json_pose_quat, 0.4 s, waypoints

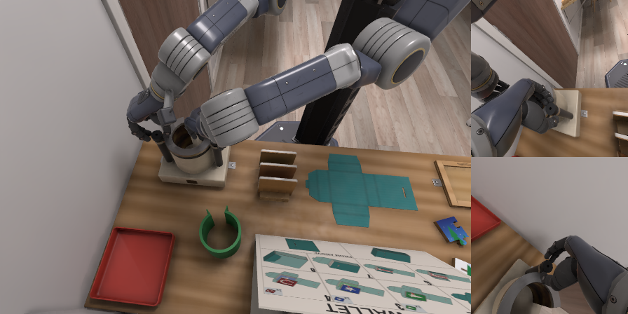R 616 -123 169, -1 0 -100, 72 -69 -1, 29, tips 15 25 124, 24 69 125, 7 69 125, -10 42 58, -22 41 53. L 520 -10 169, 0 0 -100, 24 97 0, 30, tips 15 -24 124, 21 -69 125, 4 -70 125, -13 -70 122, -28 -72 110. Base. Camera 704 263 640, -33 -37 -86, -72 69 -2
{"right": {"position": [0.616, -0.123, 0.169], "rotation": [0.002, -0.920, -0.393, 0.004], "gripper": 0.029, "thumb": [0.015, 0.025, 0.124], "index": [0.024, 0.069, 0.125], "middle": [0.007, 0.069, 0.125], "ring": [-0.010, 0.042, 0.058], "little": [-0.022, 0.041, 0.053]}, "left": {"position": [0.520, -0.010, 0.169], "rotation": [0.000, -0.119, -0.993, 0.001], "gripper": 0.030, "thumb": [0.015, -0.024, 0.124], "index": [0.021, -0.069, 0.125], "middle": [0.004, -0.070, 0.125], "ring": [-0.013, -0.070, 0.122], "little": [-0.028, -0.072, 0.110]}, "base": [0.000, 0.000, 0.000]}

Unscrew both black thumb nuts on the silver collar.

{"right": {"rotation": [0.002, -0.918, -0.396, 0.005], "gripper": 0.026, "thumb": [0.016, 0.031, 0.122], "index": [0.023, 0.066, 0.125], "middle": [0.006, 0.065, 0.124], "ring": [-0.010, 0.040, 0.066], "little": [-0.021, 0.039, 0.059]}, "left": {"rotation": [0.001, -0.116, -0.993, 0.001], "gripper": 0.026, "thumb": [0.015, -0.032, 0.123], "index": [0.021, -0.065, 0.124], "middle": [0.004, -0.068, 0.125], "ring": [-0.013, -0.066, 0.122], "little": [-0.027, -0.067, 0.110]}}
